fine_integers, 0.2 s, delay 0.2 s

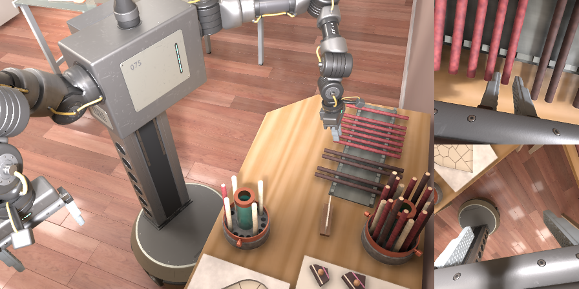R 420 -480 1248, 0 0 -100, 0 -100 0, 110. L 501 424 851, 23 7 -97, 31 -95 0, 21. Base. Camera 901 -459 1813, -53 44 -73, 71 70 -10
41978,-47950,124842,-31414,11,-2,11000,50077,42362,85064,-30444,-4919,-3743,2066,0,0,0

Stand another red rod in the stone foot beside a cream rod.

42014,-47930,124842,-31416,12,1,11000,50146,42374,82772,-30370,-4894,-3696,2066,-1,0,-6
